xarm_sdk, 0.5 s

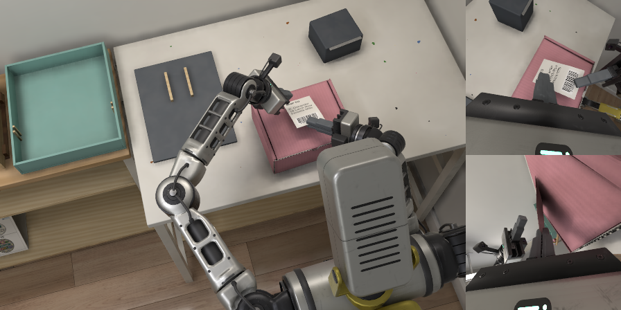R 492 -60 130, 70 66 -26, -34 -1 -94, 0. L 573 -18 160, 19 -62 -76, -96 -29 0, 0. Base. Camera -169 256 1446, 43 -7 -90, -28 -96 -6
right.set_servo_cartesian([492.1, -60.1, 130.1, -105.7, 12.7, -50.0])
right.set_gripper_position(2)
left.set_servo_cartesian([573.2, -17.9, 160.1, -180.0, -40.2, -73.2])
left.set_gripper_position(0)
base.move(0.0, 0.0, 0.0)

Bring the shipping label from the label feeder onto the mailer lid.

right.set_servo_cartesian([483.7, -60.6, 105.5, -105.7, 12.7, -50.0])
right.set_gripper_position(0)
left.set_servo_cartesian([571.7, -42.9, 116.3, -180.0, -40.2, -73.2])
left.set_gripper_position(1)
base.move(0.1, 0.0, 0.0)
